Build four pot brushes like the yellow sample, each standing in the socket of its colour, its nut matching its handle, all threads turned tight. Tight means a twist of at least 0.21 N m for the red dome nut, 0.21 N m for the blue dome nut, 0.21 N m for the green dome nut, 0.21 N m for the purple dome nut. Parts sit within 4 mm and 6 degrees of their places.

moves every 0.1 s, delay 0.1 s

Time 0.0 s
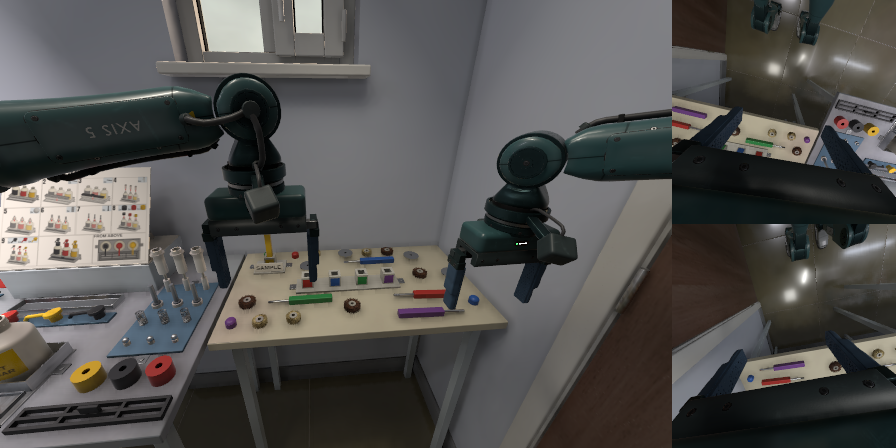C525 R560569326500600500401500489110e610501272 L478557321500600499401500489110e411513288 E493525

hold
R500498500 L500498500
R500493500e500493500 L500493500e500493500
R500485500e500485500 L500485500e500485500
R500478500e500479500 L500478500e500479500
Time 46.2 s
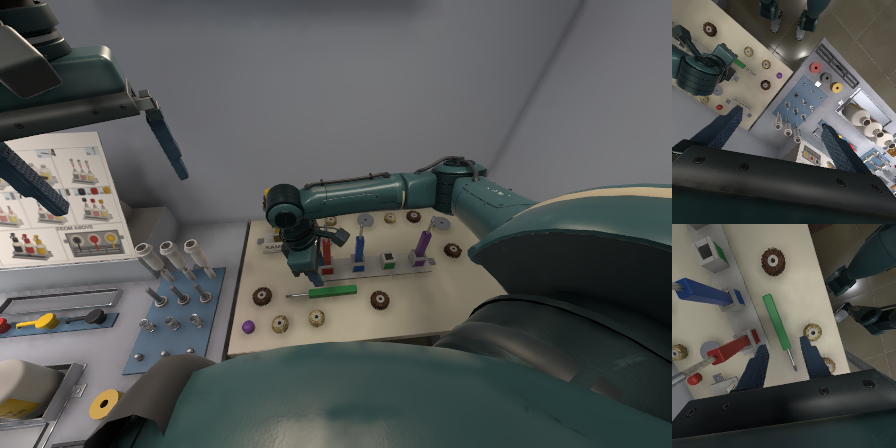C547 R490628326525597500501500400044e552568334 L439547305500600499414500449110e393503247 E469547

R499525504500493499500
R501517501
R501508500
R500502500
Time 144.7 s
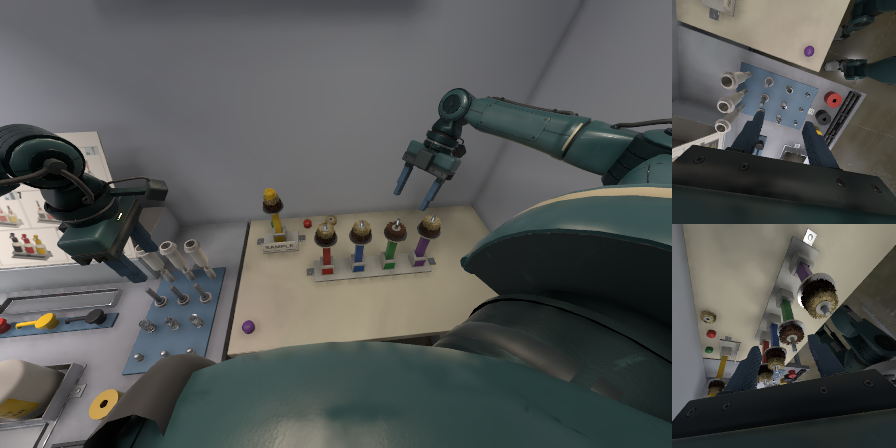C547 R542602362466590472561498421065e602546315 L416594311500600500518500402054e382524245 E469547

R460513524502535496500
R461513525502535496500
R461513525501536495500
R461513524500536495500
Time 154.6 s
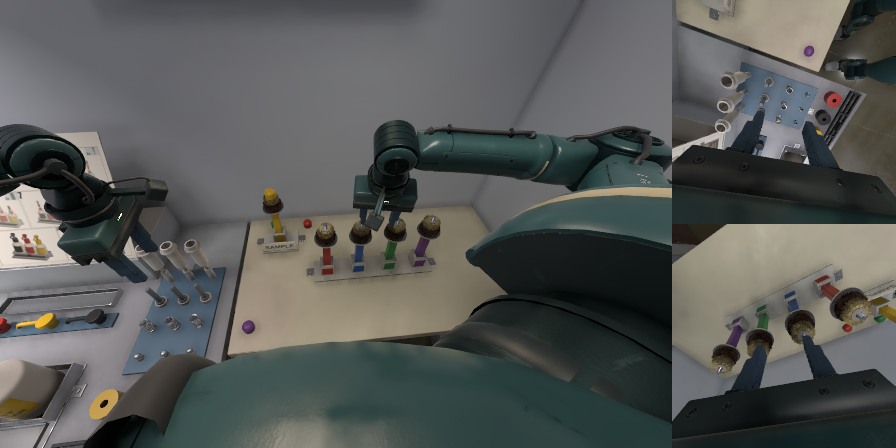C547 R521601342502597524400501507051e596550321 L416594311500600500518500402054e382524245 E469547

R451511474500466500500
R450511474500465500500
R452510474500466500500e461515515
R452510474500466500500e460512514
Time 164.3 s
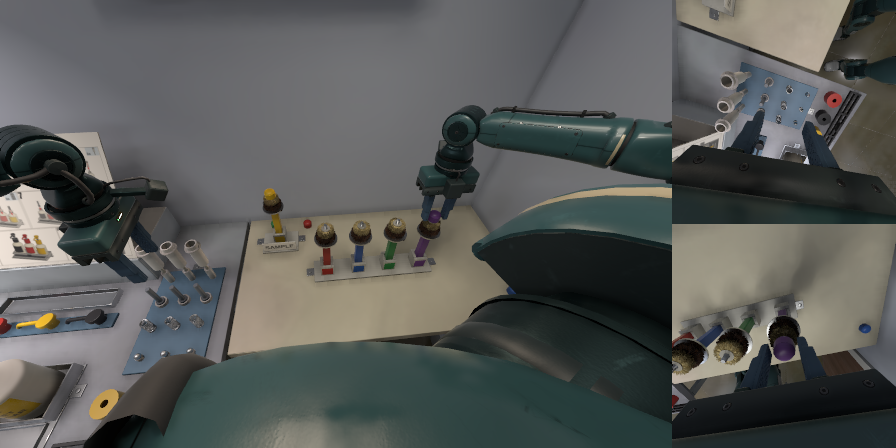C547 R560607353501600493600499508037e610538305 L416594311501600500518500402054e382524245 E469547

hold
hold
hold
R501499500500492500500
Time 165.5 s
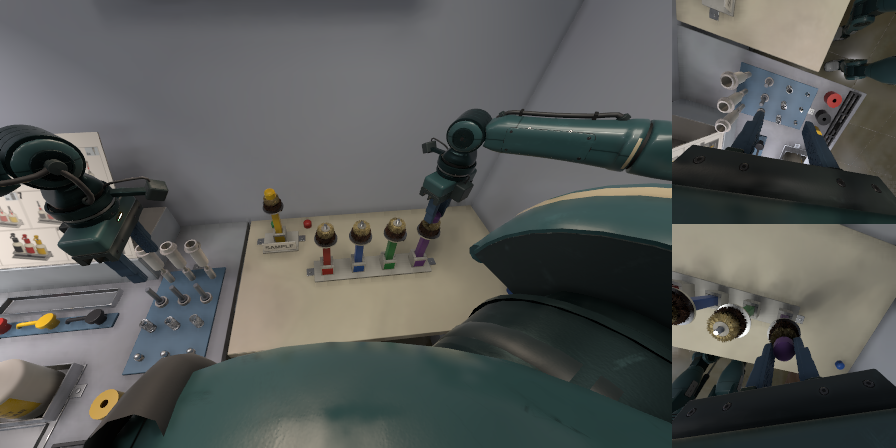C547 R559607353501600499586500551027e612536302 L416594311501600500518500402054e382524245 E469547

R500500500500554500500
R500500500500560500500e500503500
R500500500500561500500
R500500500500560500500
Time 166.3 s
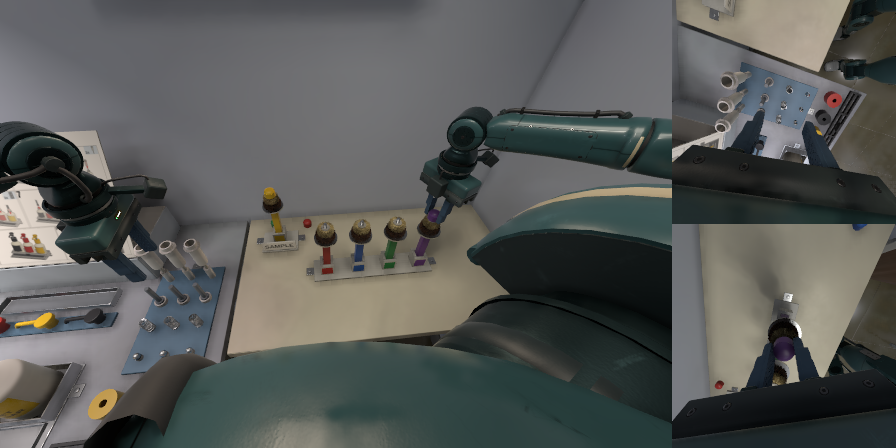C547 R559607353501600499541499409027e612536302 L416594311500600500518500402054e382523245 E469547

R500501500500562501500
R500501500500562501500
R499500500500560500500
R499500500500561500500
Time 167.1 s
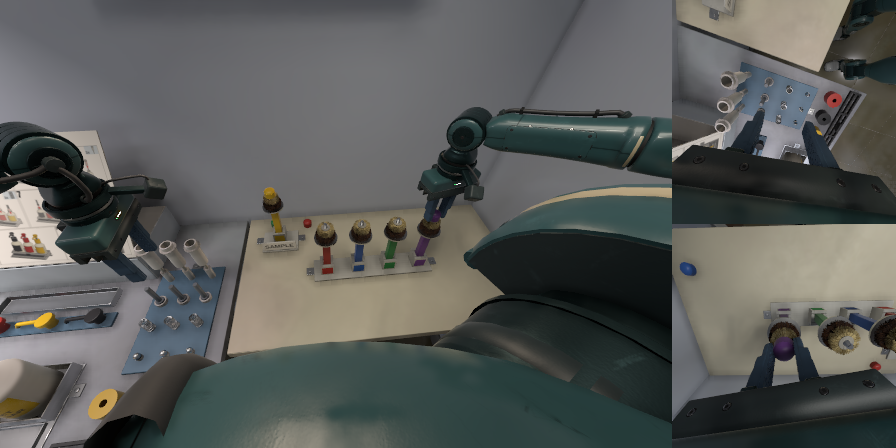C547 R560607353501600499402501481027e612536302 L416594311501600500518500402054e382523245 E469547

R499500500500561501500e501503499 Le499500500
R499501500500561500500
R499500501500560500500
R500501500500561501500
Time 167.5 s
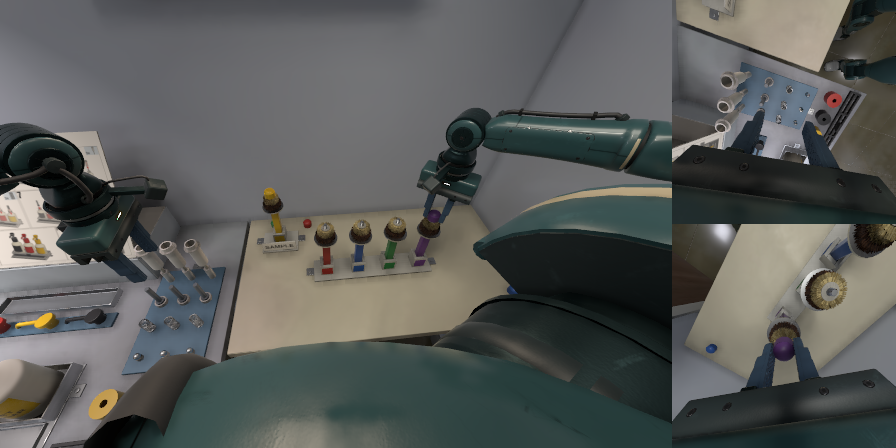C547 R559607353501600499423502564027e612537302 L416594311501600500518500402054e382524245 E469547

R500501500501561501500
R500500500500560500500
R500500500500559500500
R500500500500550500500
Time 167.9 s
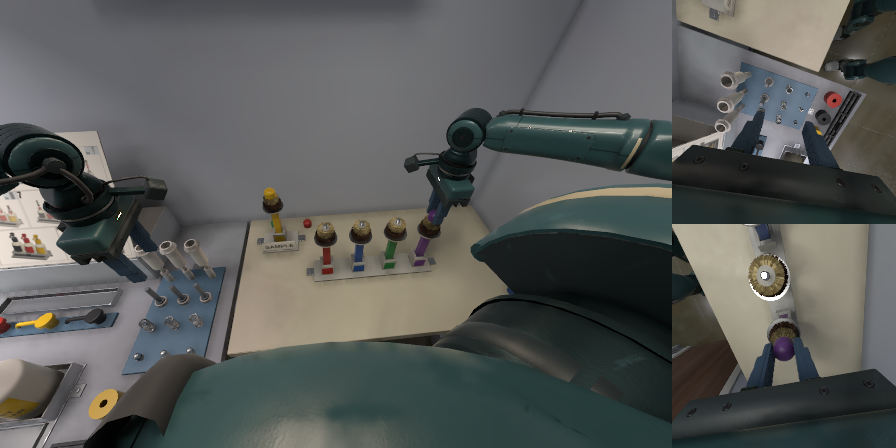C547 R559607353501600499502501600027e612536302 L416594311501600500518500402054e382524245 E469547

R500500500500538500500
R500500500500520500500
R500500500500507500500
hold
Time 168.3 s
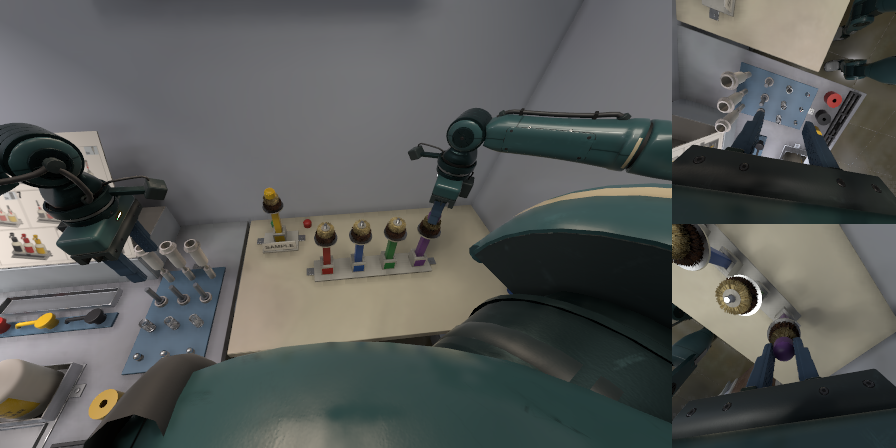C547 R559607353501600499546500589027e612536302 L416594311501600500518500402054e382524245 E469547

hold
R500500500500486500510
R500500500500471500500
R500500500500456500500
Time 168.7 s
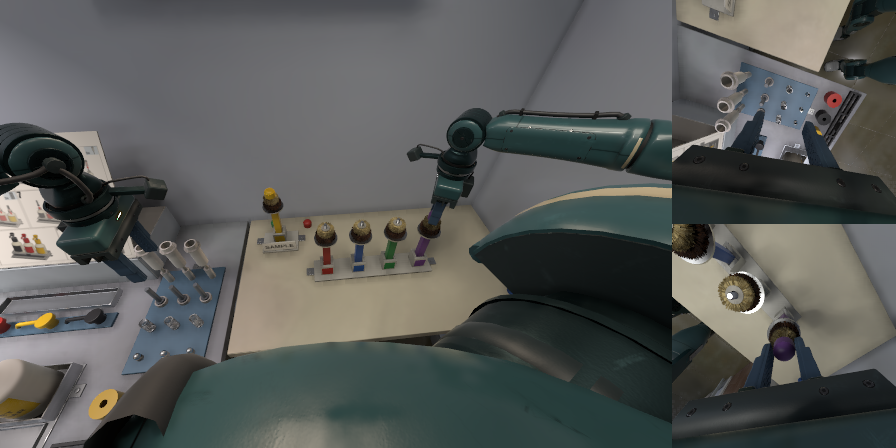C547 R559607353501600499534501594035e612536302 L416594311501600500518500402054e382524245 E469547

R500500500500445500500
R500500500500440500500
R500500500500439500500
R500500500500439500500
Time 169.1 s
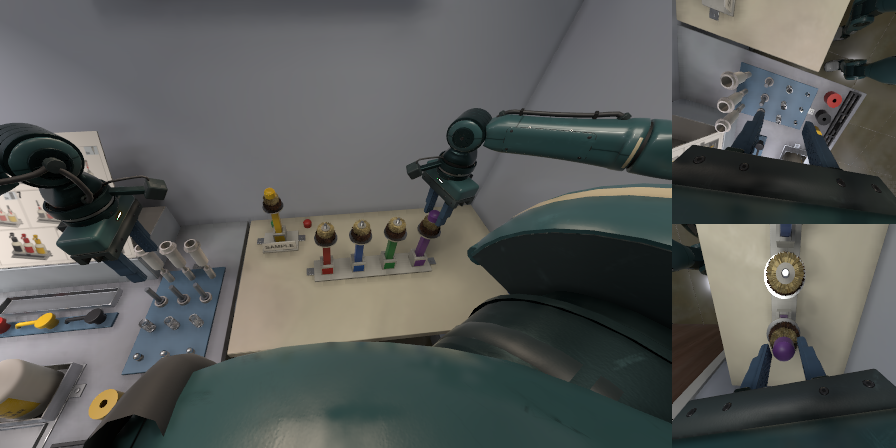C547 R559607353501600499457501590037e612536302 L416594311501600500518500402054e382524245 E469547

R500500500500439500500
R500500500500440500500
R500500500500439500500
R500500500500439500500
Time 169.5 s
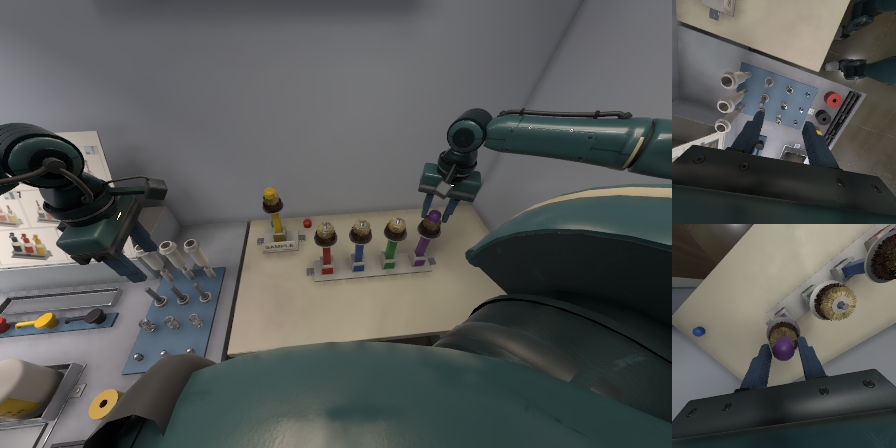C547 R560607353501600499403501523037e612536302 L416594311501600500518500402054e382524245 E469547

R500500500500439500500
R500500500500439500500
R500500500500440500500
R500500500500439500500
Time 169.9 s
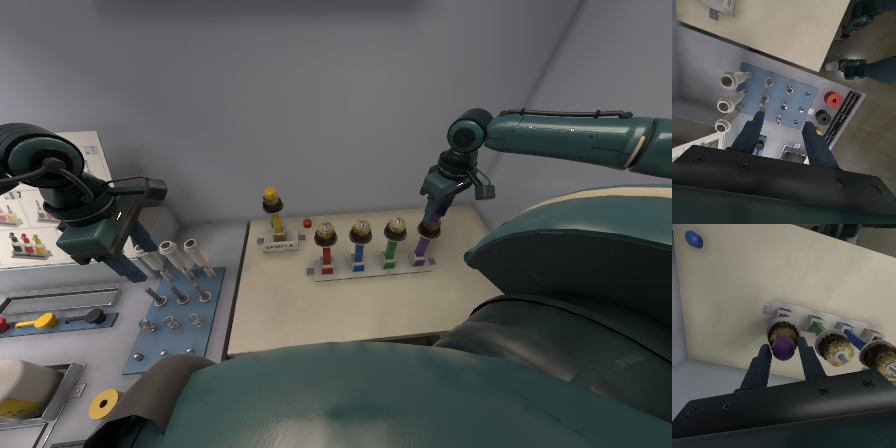C547 R560607353500600499421500438037e612535302 L416594311501600500518500402054e382524245 E469547

R500500500500439500500
R500501500500440500500
R500500500500439500500
R499500500500439500500
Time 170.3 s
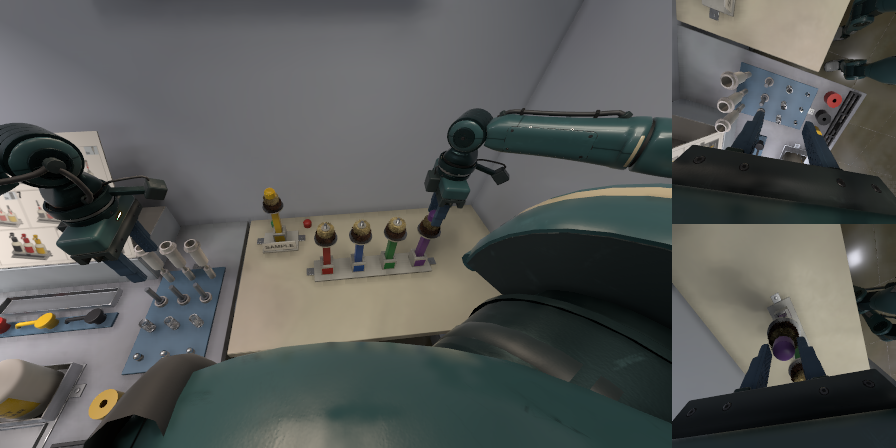C547 R560607353500600499499499400037e612535302 L416594311501600500518500402054e382524245 E469547

R500500500500439500500
R500500500500439500500e501503500
R500500500501440500500
R500500500501440500500
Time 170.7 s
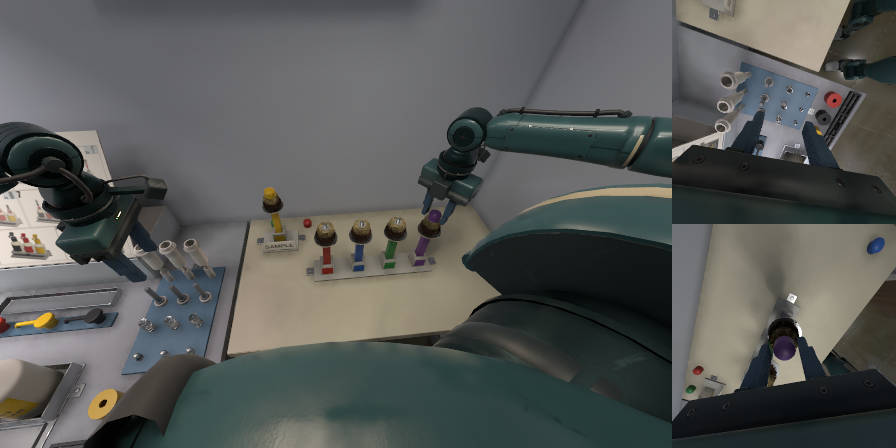C547 R559607353500600499577499437037e612535302 L416594311501600500518500402054e382524245 E469547

R500500500500439500500
R500500500500438500500
R500500500500441500500
R500500500500451500500
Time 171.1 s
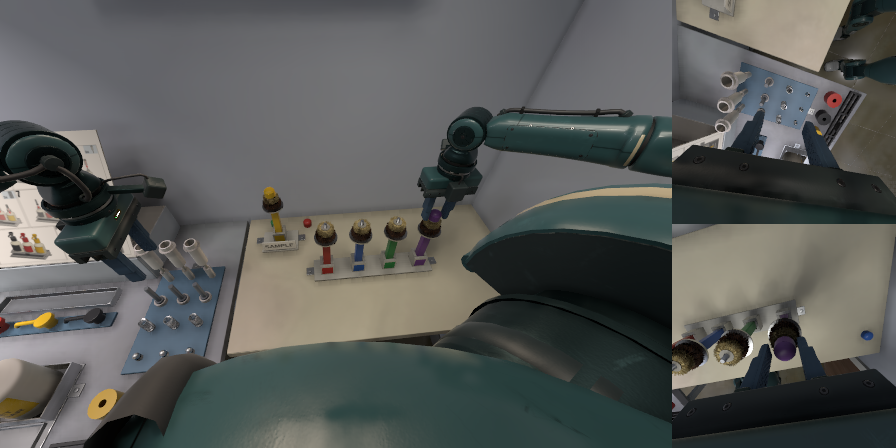C547 R559607353501600499598500521037e612535302 L416593311501600500518500402054e382523245 E469547

R500500500500466500481
R500500500500493500500
R500500500500520500500
R500500500500542500500
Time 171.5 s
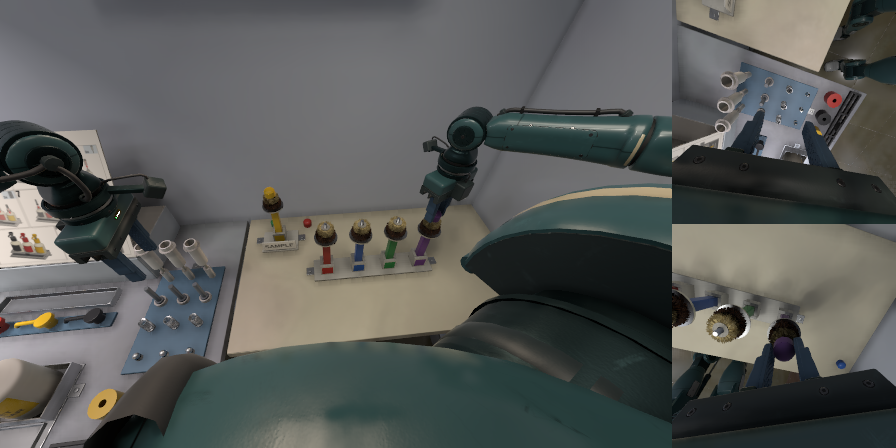C547 R559607353501600499587500550028e612535302 L416593311501600500518500402054e382523245 E469547

R500500500500555500500
R500500500500560500500
R500500500500561500500
R500500500500561500500
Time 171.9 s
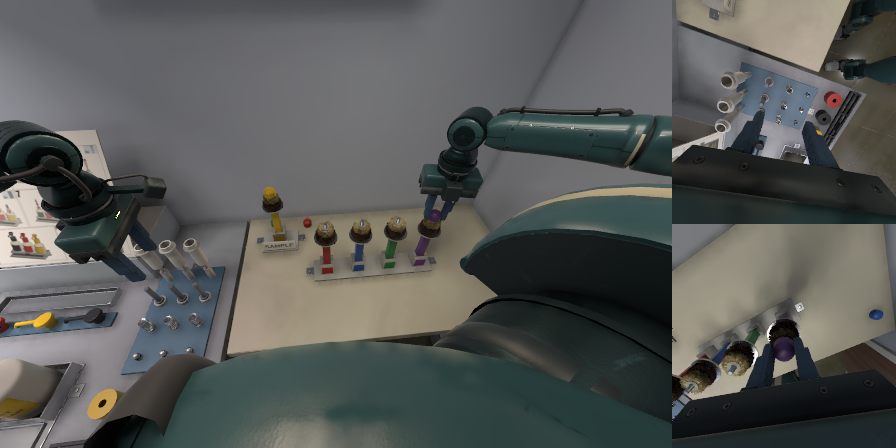C547 R560607353501600499596499474027e612535302 L416593311501600500518500402054e382524245 E469547

R499500500500561500500
R499500500500561500500
R499500500500561500500
R500500500500562501500e501503499 Le499500500
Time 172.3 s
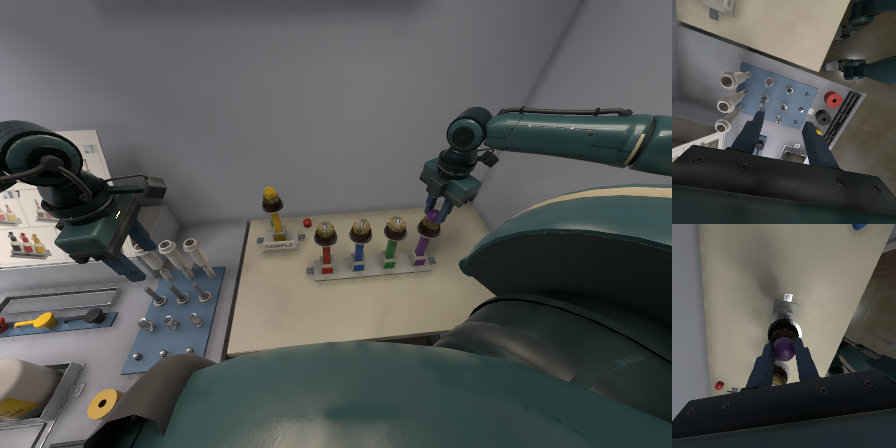C547 R559607353501600499540499408027e612535302 L416593311501600500518500402054e382524245 E469547

R500500500500560501500
R499500500500561500500
R500500500500561500500
R500500500500562500500
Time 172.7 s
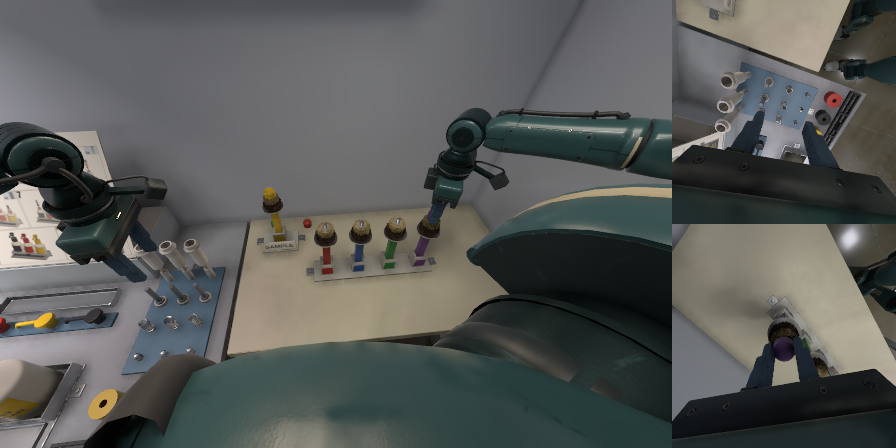C547 R559607353501600499453500412027e612536302 L416594311501600500518500402054e382524245 E469547

R500500500500561501500
R500500500500561500500
R500500500500561500500
R500500500500561501500
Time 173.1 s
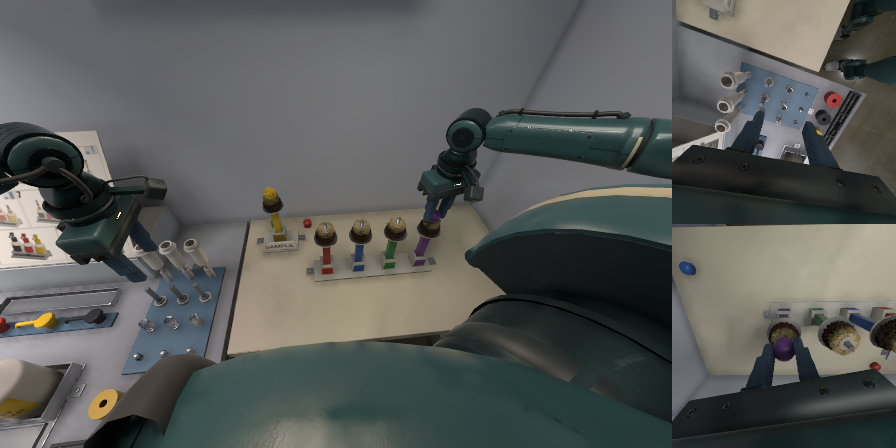C547 R559607353501600499402501481027e612536302 L416594311501600500518500402054e382524245 E469547

R500500500500561501500
R499500500500560500500
R499500500500561500500
R500500500500560501500
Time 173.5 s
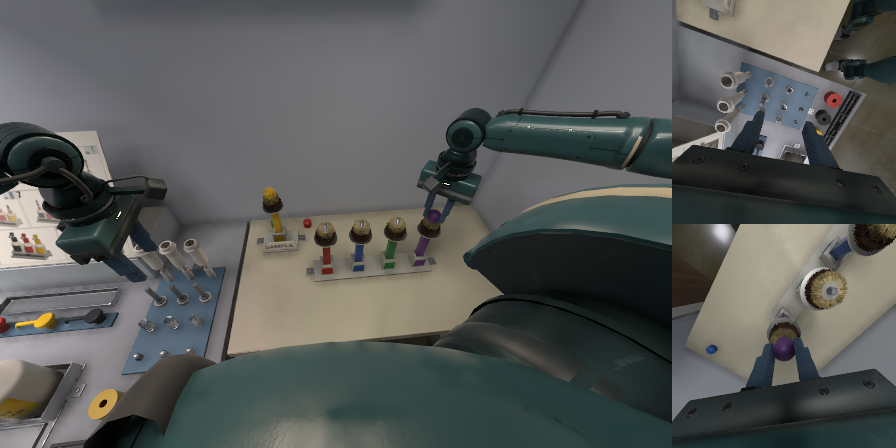C547 R559607353501600499424502565027e612536302 L416594311501600500518500402054e382524245 E469547

R500500500500560501500
R500500500500561500500
R499500500500559500500
R499500500501550500500
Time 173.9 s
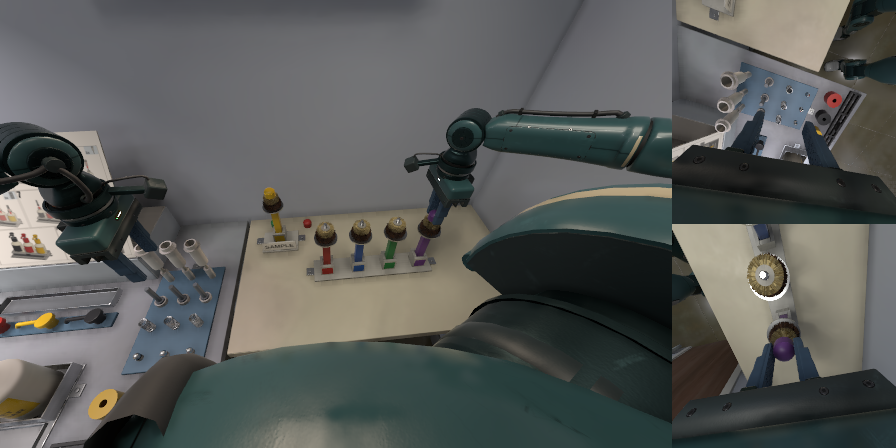C547 R560607353501600499503501600027e612536302 L416594311501600500518500402054e382524245 E469547

R500500500501538500500
R500500500500521501500
hold
hold
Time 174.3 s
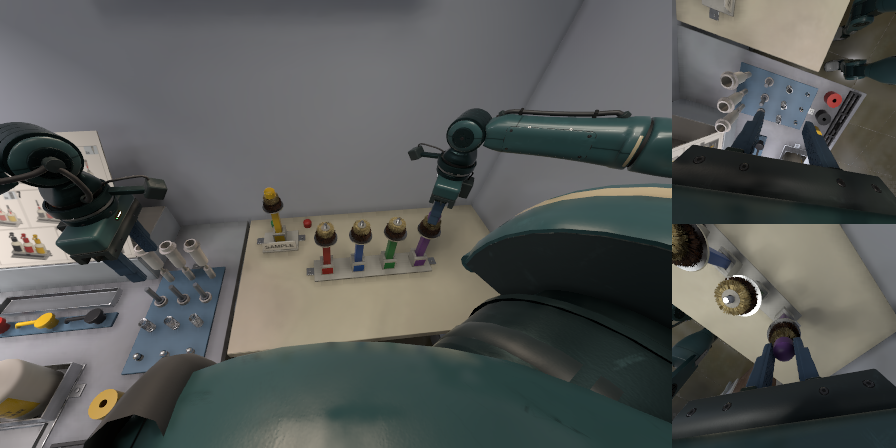C547 R560607353501600499547501588027e612535302 L416594311501600500518500402054e382524245 E469547

R500500500500486500510
R500500500500471500500
R500500500500456500500
R500500500500446500500
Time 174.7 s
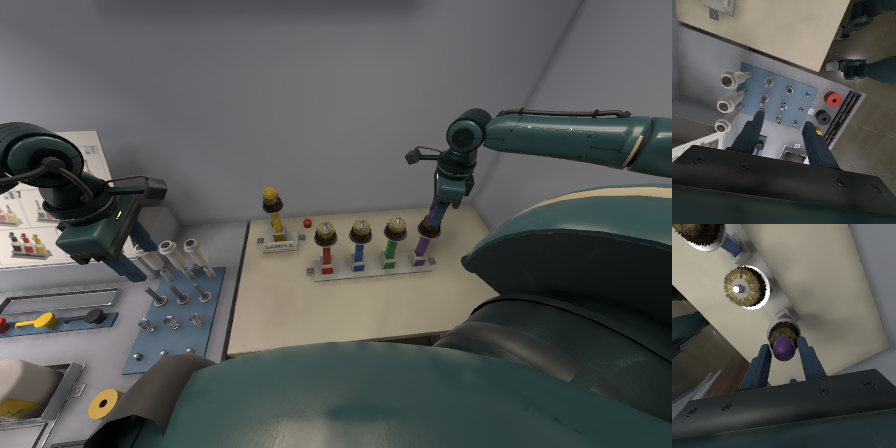C547 R560607353501600499521501598037e612535302 L416594311501600500518500402054e382524245 E469547

R500500500500440500500
R500500500500439500500
R500500500500439500500
R500500500500440500500
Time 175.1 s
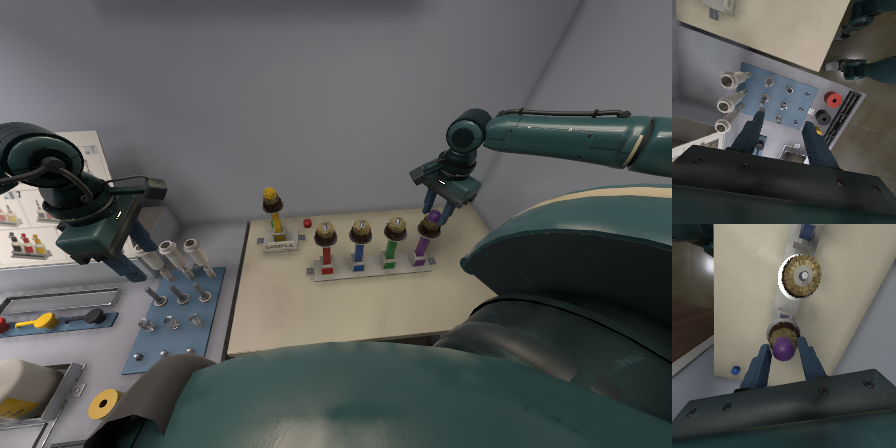C547 R559607353501600499438501578037e612535302 L416594311501600500518500402054e382524245 E469547

R500500500500439500500
R500500500500439500500
R500500500500439500500
R500500500500439500500
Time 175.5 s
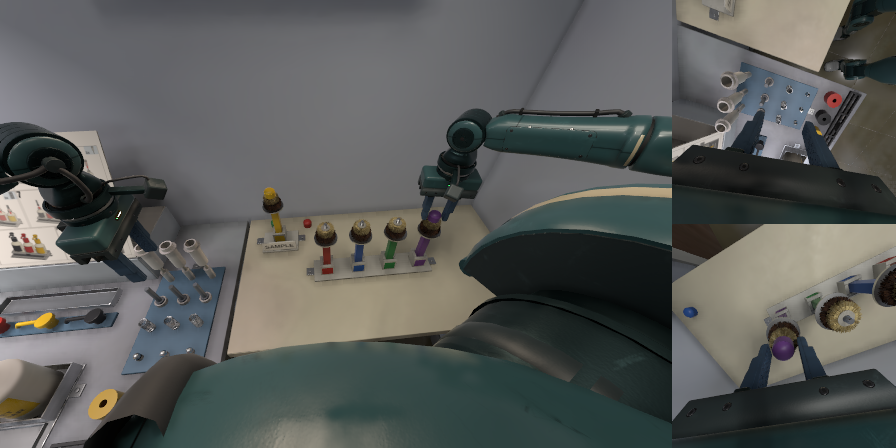C547 R559607353501600500400501501037e612535302 L416594311501600500518500402054e382524245 E469547

R500500500500440500500
R500500500500439500500
R500500500500439500500
R500500500500439500500
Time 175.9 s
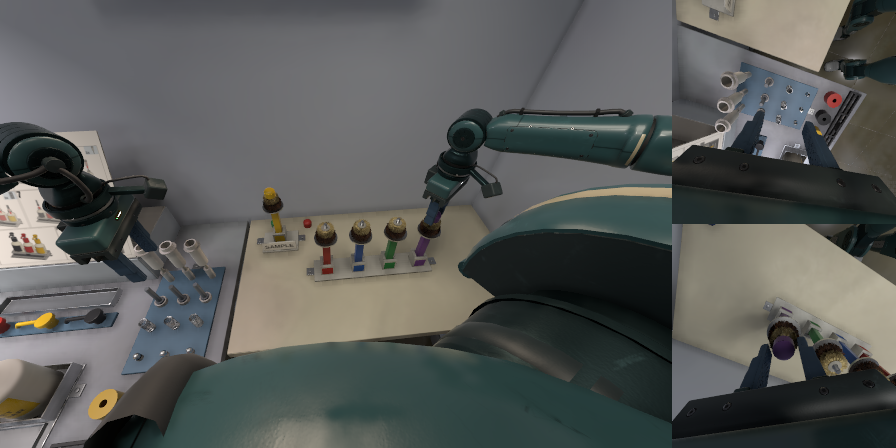C547 R559607353500600500437500422037e612534302 L416594311501600500518500402054e382524245 E469547

R500500500500440500500
R500500500500439500500
R500500500500439499500
R500500500500439499500
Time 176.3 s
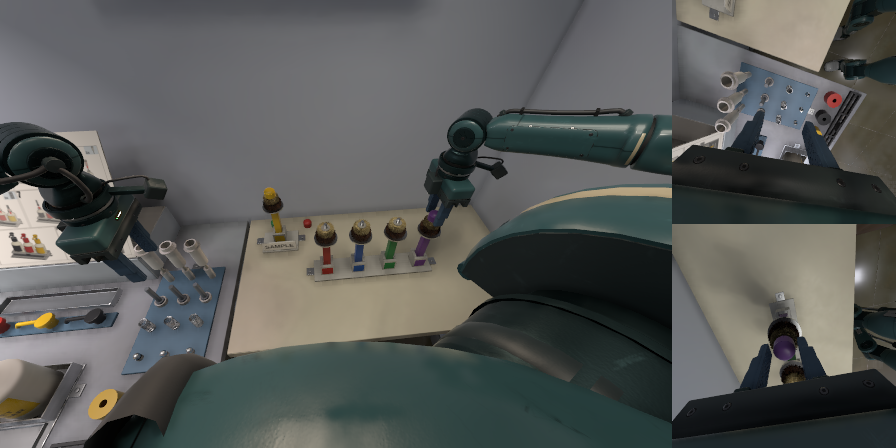C547 R560607353500600499521499402037e612534302 L416594311501600500518500402054e382524245 E469547

R500500500500439500500
R500500500500439500500e501502499
R500500500500439500500
R500500500500439500500
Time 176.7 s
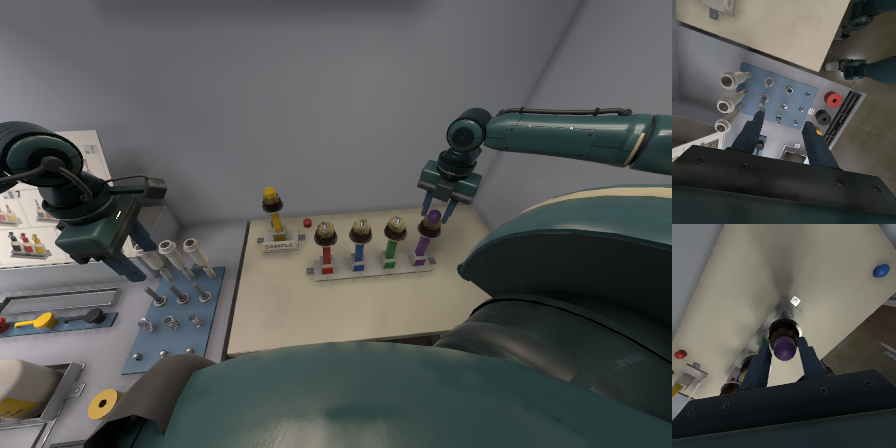C547 R559607353501600499589499455037e612534302 L416594311501600500518500402054e382524245 E469547

R500500500500439500500
R500500500500440500500
R500500500500451500500
R500500500500465501481
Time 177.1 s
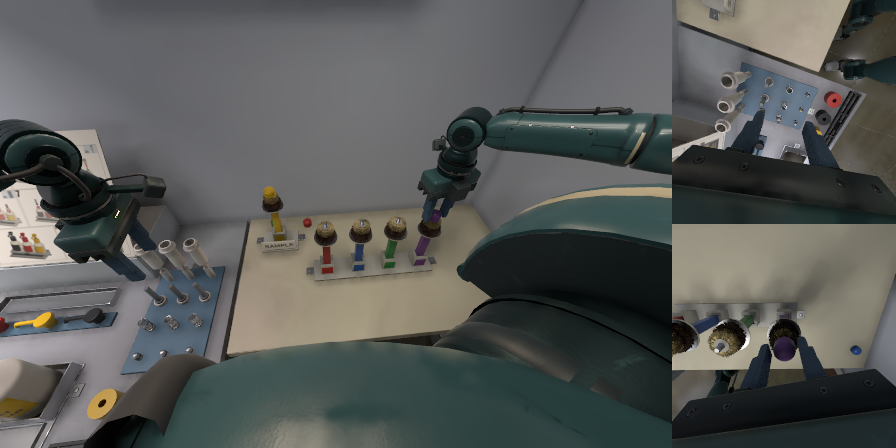C547 R559607353501600499592499539037e612534302 L416593311501600500518500402054e382524245 E469547

R500500500500492501500
R500500500500520500500
R500500500500543500500
R500500500500555500500
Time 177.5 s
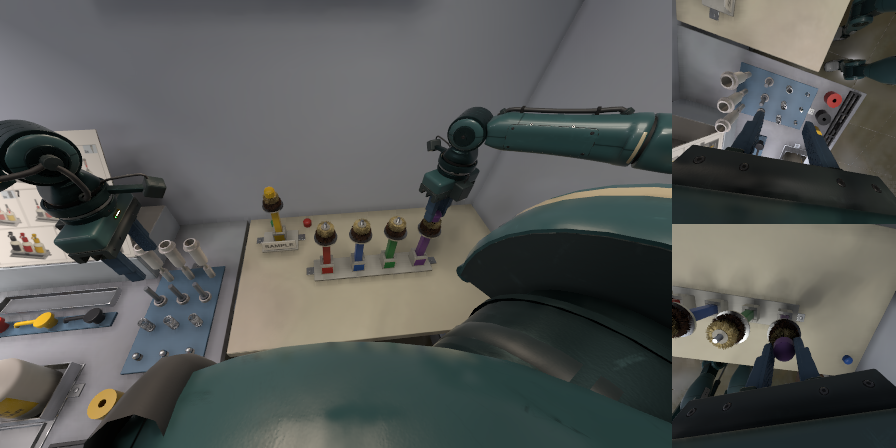C547 R559607353501600499593500538028e612534302 L416593311501600500518500402054e382524245 E469547

R500500500500560500500
R499500500500561500500
R499500500499562500500
R499500500499561500500
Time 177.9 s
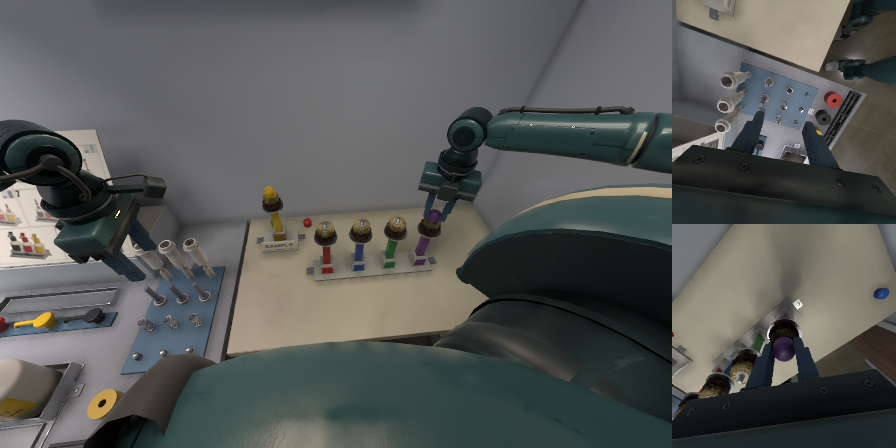C547 R560607353501600500588499452028e612534302 L416593311501600500518500402054e382524245 E469547

R500500499500560501500
R500500499500560501500
R499500500500562501500
R499500500500561500500
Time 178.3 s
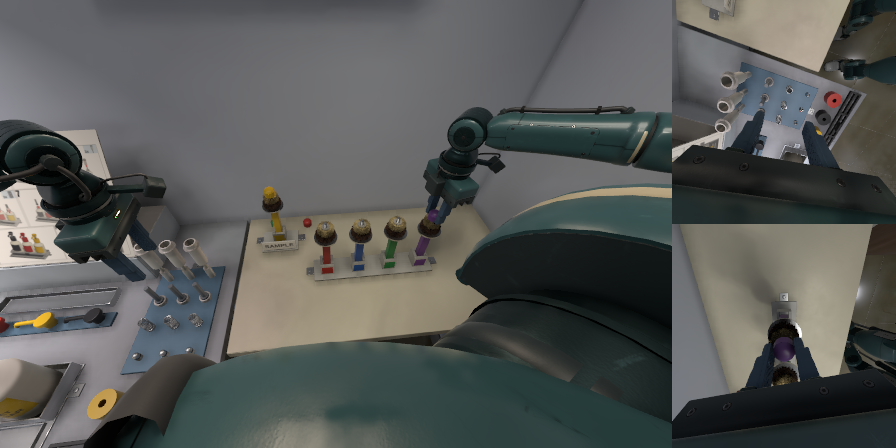C547 R560607353501600500519499402028e612533302 L416593311501600500518500402054e382524245 E469547

R499500500500561500500e500504500 Le499500500
R500500500500561501500
R500500500500561501500
R500501500500561501500
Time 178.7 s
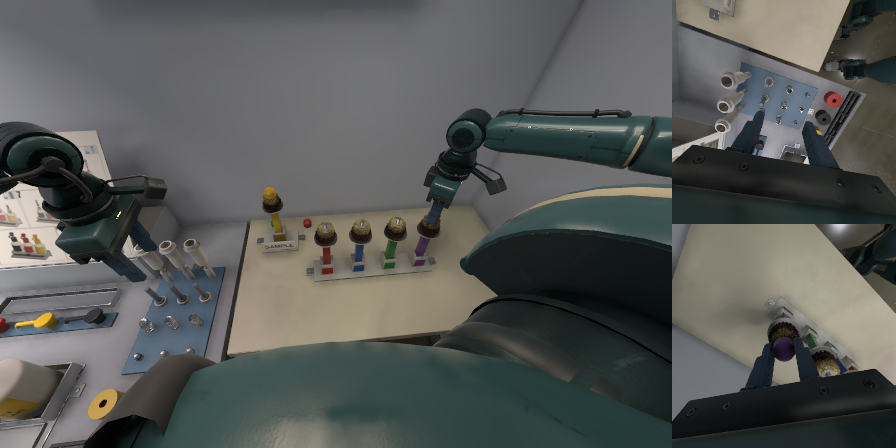C547 R560607353501600499435500424028e612535302 L416594311501600500518500402054e382524245 E469547

R499500500500561500500
R499500500500562500500
R500500500500561501500
R500500500500561501500
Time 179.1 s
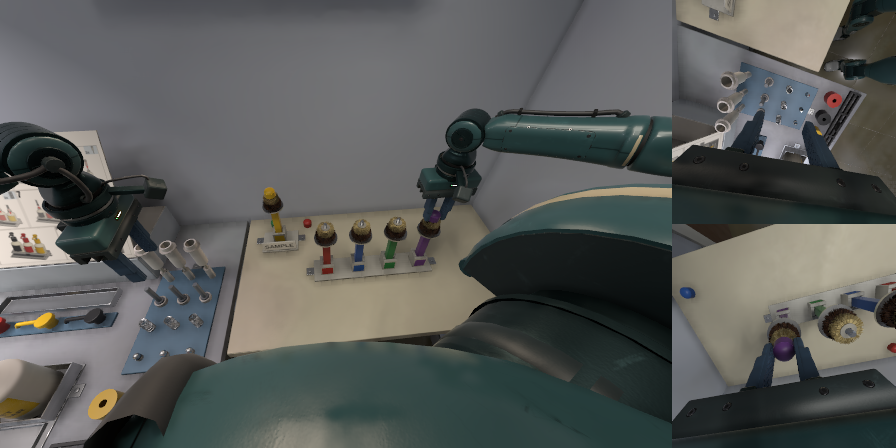C547 R559607353502600499400502504028e612535302 L416594311501600500518500402054e382524245 E469547

R500500500500561501500
R499500500500561501500
R499500500500561501500
R499500500500561501500
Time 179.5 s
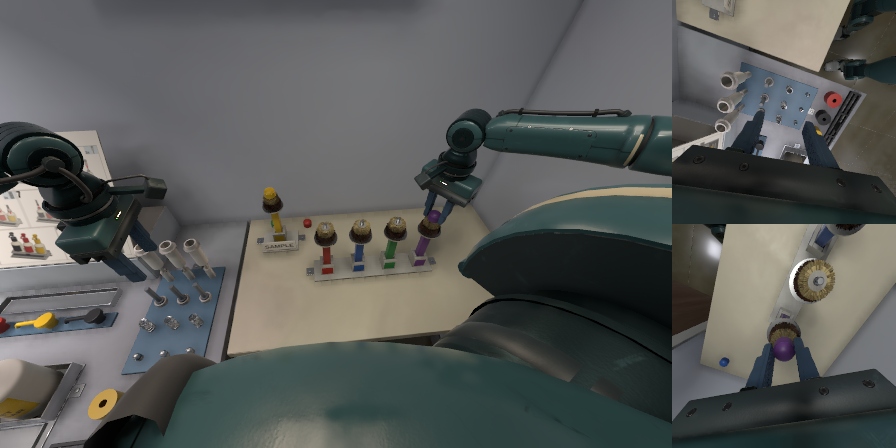C547 R560607352501600499440501580028e612535302 L416594311501600500518500402054e382524245 E469547

R500500500500560500500
R500500500500559500500
R500500500500549500500
R500500500500537500500
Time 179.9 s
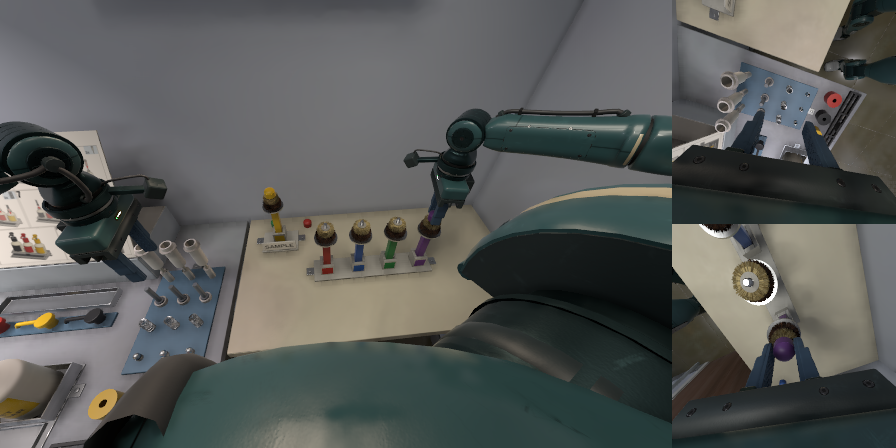C547 R559607353501600499523501597028e612535302 L416594311501600500518500402054e382524245 E469547

R500500500500521500500
hold
hold
hold
